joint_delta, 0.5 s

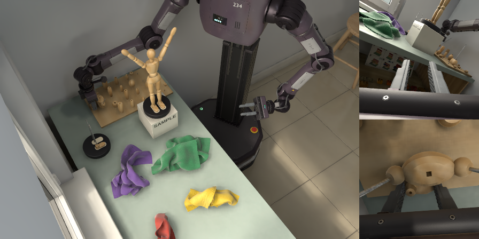R joints 25 21 32 51 -23 -82 18, 499 -531 775, 0 0 -100, 54 84 0, 47. L joints -22 39 -64 66 55 66 -109, 192 149 772, 64 -76 12, -72 -54 43, 30. Torso joints 794. Base. Camera 1274 391 2207, -51 -28 -82, -46 89 -2

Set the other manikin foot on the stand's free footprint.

R538503532574454398466492 L500500499500500499500500
